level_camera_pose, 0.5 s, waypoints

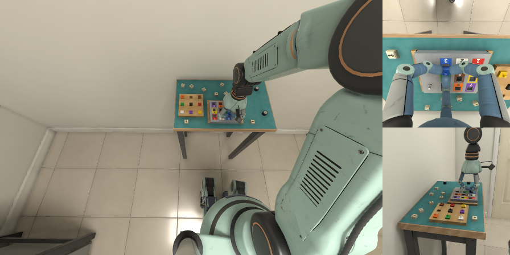R 178 594 337, 0 100 -1, -87 1 50, 15, tips 0 -17 133, 14 8 133, -12 6 133. Base. Camera 1429, 0 91 41, 100 0 0
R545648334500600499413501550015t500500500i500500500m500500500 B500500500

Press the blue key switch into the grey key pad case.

R545651334500600499415501552000t500505497i494494495m503499499
